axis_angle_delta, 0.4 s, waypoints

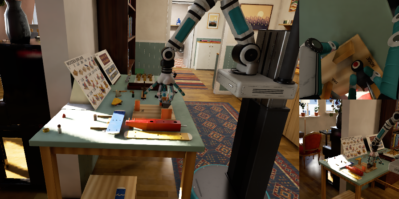R 484 7 68, 0 0 -100, 0 100 0, 81, tips 0 -48 147, 113 -37 129, 21 43 146, -20 45 146, -112 -36 129. Base. Camera 592 1127 455, -2 -94 -34, -100 0 4

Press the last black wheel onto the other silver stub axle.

position: 0.0 0.0 3.0; rotation: 0.32 0.94 0.11 0.1; gripper: 8.0; thumb: 0.0 0.0 0.0; index: 0.0 0.0 0.0; middle: 0.6 -0.3 0.1; ring: -0.7 -0.6 0.1; little: 0.0 0.0 0.0
base: 0.0 0.0 0.0
